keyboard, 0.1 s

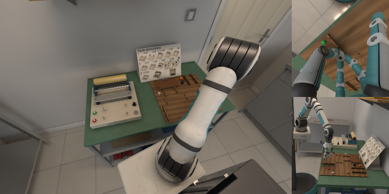R 407 706 548, 0 100 0, -23 0 97, 16, tips 0 -16 146, 100 -32 140, 10 12 147, -10 13 146, -90 -29 145. Base. Camera 819, 0 77 64, 100 0 0

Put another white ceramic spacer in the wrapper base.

> a24 x15
